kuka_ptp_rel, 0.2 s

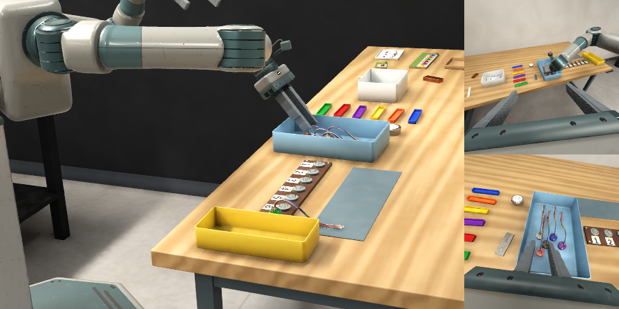R joints 92 50 -103 113 -129 99 120, 645 -408 845, 36 -53 -77, -83 -56 0, 33. L joints 67 22 -28 120 -98 89 17, 565 -4 1121, 27 -80 -54, -92 -38 11, 128. Torso joints 599. Camera -455 -1968 1492, 45 82 -35, 86 -50 -5

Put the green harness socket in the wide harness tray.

R: PTP_REL {A1 2.93, A2 2.70, A3 1.95, A4 2.80, A5 2.48, A6 2.57, A7 -2.21}
R: GRIP(40.2)
